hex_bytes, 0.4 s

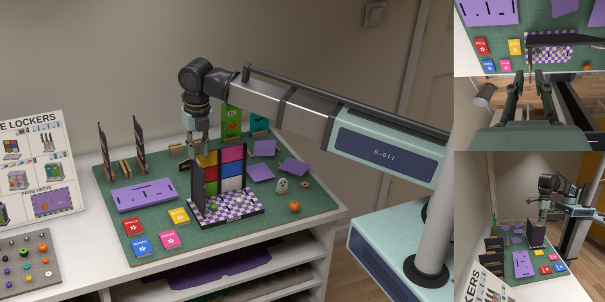R -65 864 1251, 0 100 0, 92 0 39, 22. Base. Camera 1095, 1 57 82, 100 -1 0

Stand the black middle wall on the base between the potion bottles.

9F868667C800800800BD5800800800
